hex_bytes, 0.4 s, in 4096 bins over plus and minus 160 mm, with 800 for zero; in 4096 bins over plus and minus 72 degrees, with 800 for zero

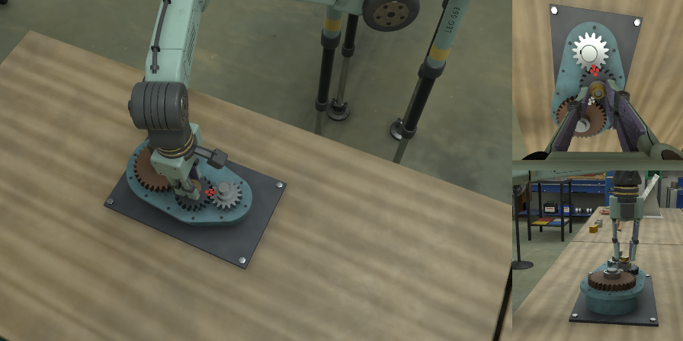R -168 821 398, 0 100 0, -32 0 -95, 27. Camera 939, -5 89 45, 100 6 0

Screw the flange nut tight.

7F97FC8007FD806271C6E
